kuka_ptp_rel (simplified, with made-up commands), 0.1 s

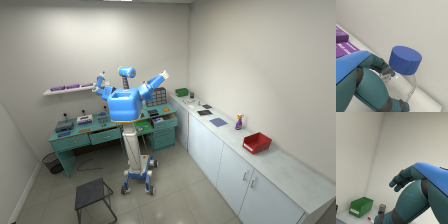R joints 117 74 -116 134 27 -98 150, 592 -260 1391, 77 -13 -62, 37 -69 62, 65, tips 15 7 124, 21 87 126, 4 86 126. L joints 55 71 -20 65 32 -65 106, 732 632 1433, 82 -2 -57, -3 -100 0, 61, tips 15 -9 124, 20 -84 125, 4 -85 125. Torso joints 830. Base. Camera -1561 -589 2043, 88 6 -47, 5 -100 -4

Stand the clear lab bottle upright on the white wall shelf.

R: PTP_REL {A1 -0.02, A2 -0.14, A3 0.04, A4 -0.10, A5 0.06, A6 -0.02, A7 0.00}
R: GRIP(64.6)
L: PTP_REL {A1 -0.04, A2 -0.17, A3 -0.05, A4 -0.31, A5 -0.09, A6 0.29, A7 -0.03}
L: GRIP(45.2)
